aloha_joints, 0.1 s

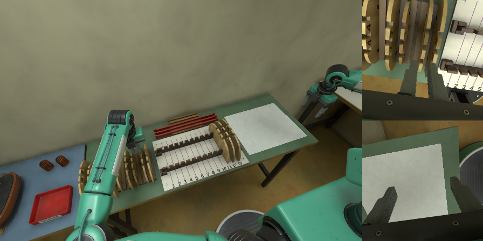R joints 132 71 -124 113 -76 91 -52, 493 -411 981, 0 0 -100, -100 1 0, 82. L joints 112 70 -101 93 98 -99 22, 561 494 991, 0 -1 -100, -1 -100 1, 16. Torso joints 529. Base. Camera 106 392 1646, 63 -17 -76, -31 -95 -5
[1.947, 1.228, -1.763, 1.631, 1.713, -1.720, 0.389, 0.14, 2.306, 1.238, -2.164, 1.966, -1.322, 1.590, -0.900, 0.75, 0.529, 0.000, 0.000, 0.000]

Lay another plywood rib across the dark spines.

[1.921, 1.265, -1.753, 1.530, 1.671, -1.723, 0.252, 0.14, 2.306, 1.237, -2.164, 1.965, -1.322, 1.590, -0.900, 0.75, 0.529, 0.000, 0.000, 0.000]
